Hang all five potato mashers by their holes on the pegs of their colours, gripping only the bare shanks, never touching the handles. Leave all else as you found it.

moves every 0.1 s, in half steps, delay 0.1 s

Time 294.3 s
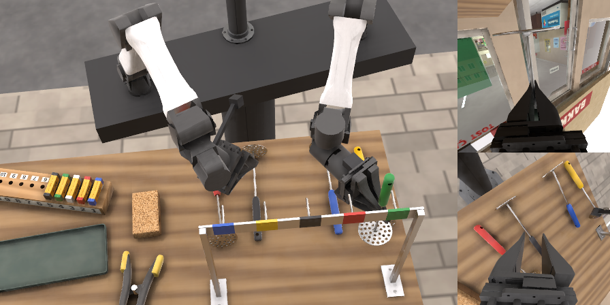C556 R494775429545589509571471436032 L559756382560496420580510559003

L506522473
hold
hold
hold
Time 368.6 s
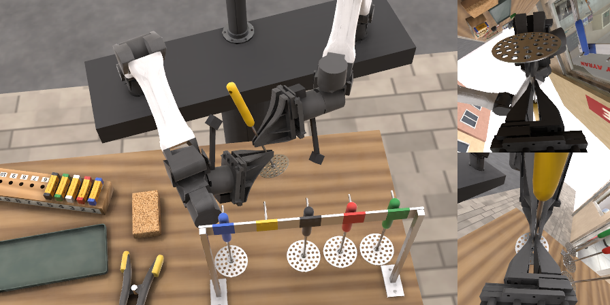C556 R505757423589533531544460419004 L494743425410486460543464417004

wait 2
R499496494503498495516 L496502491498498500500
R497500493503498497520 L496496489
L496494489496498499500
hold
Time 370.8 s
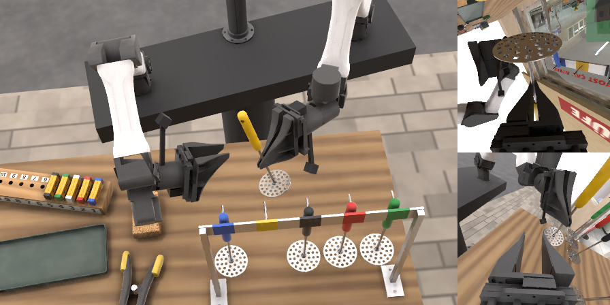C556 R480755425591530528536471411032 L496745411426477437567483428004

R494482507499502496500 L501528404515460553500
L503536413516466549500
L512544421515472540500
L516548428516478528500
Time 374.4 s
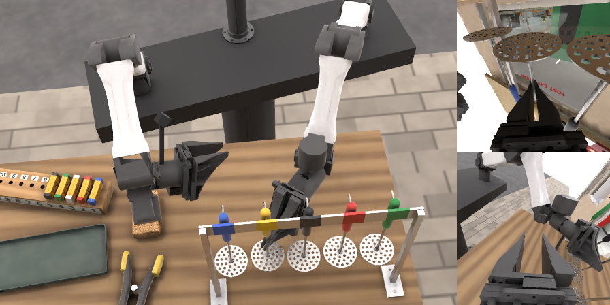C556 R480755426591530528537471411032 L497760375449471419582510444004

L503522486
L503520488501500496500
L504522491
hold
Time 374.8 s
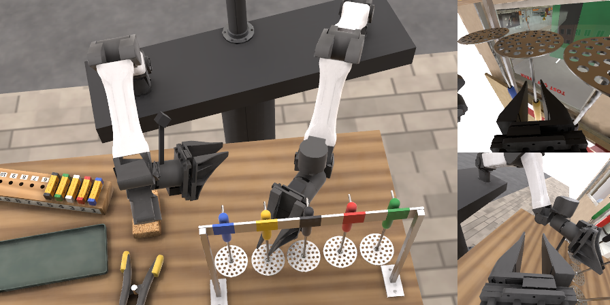C556 R480755426591530528537471411032 L497760373449470420582510444024

hold
hold
hold
hold
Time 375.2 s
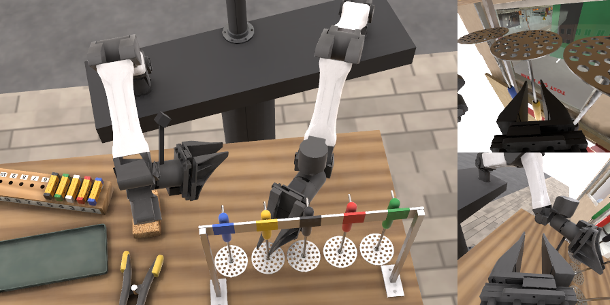C556 R480755426591530528537471411032 L497760373449470420582510444024

hold
L512486509496502501500
L520454527490502506500
L532444550
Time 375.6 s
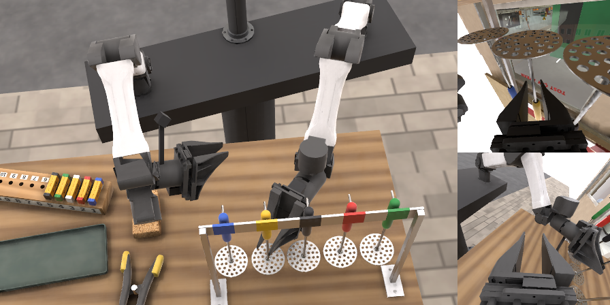C556 R480755426591530528537472411032 L497760373449470420582510444024

L542440577496502509500
L541416601499500512500
L533396618503500515516
L525396627509500514500
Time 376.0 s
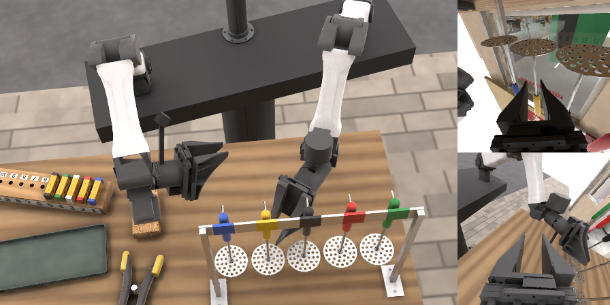C556 R480755426591530528536472411032 L501763382448476418582513445024

L519410625516500512500
L516428608516500510500
L507448588
L503470560511500505500
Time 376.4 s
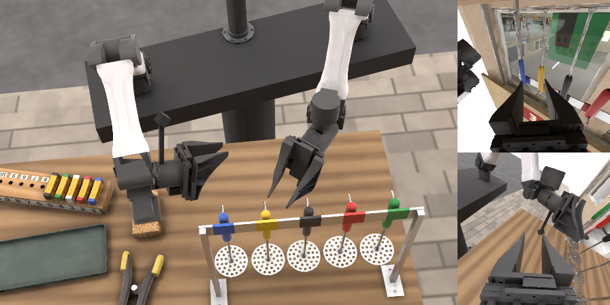C556 R480755426591530528536472411032 L504751398449477417581519445040

hold
hold
hold
hold
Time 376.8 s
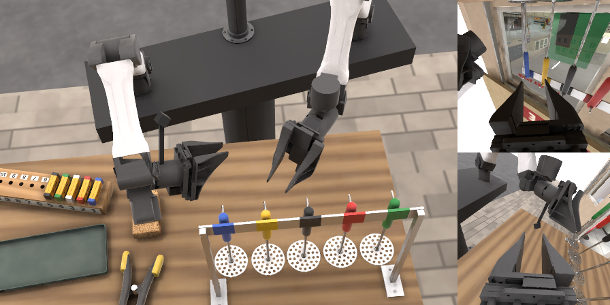C556 R480755426591530528536472411032 L504748403449479417581521445040

hold
hold
hold
hold
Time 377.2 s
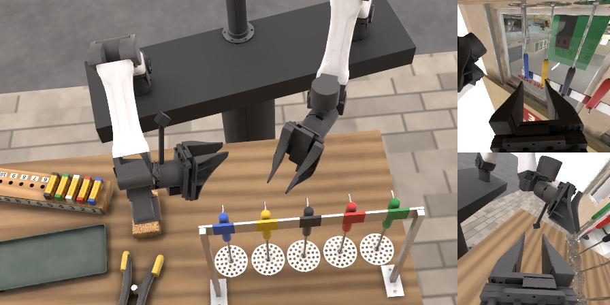C556 R480755426591530528536472411032 L504749403449480416581521446040

hold
hold
hold
hold
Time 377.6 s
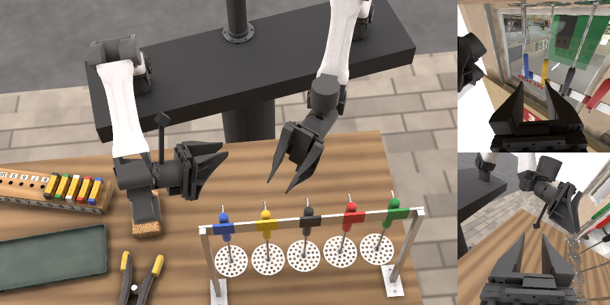C556 R480755426591530528536472411032 L504749403449480416581521446040

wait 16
R497482503
done
